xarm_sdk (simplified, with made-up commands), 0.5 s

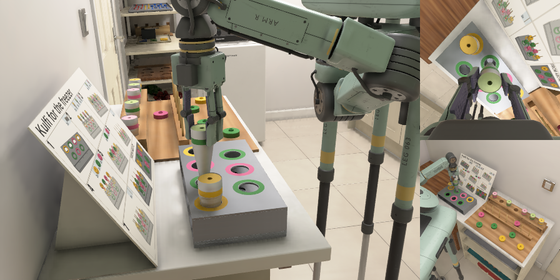R 672 68 1033, 0 0 -100, 48 -88 0, 42. Base. Camera 998 686 1296, -45 -81 -37, -86 50 -4
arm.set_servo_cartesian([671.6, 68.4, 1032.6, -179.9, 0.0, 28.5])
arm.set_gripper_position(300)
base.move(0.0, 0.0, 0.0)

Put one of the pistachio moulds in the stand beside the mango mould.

arm.set_servo_cartesian([671.3, 67.9, 988.4, -180.0, 0.0, 28.5])
arm.set_gripper_position(267)
base.move(0.0, 0.2, 0.0)
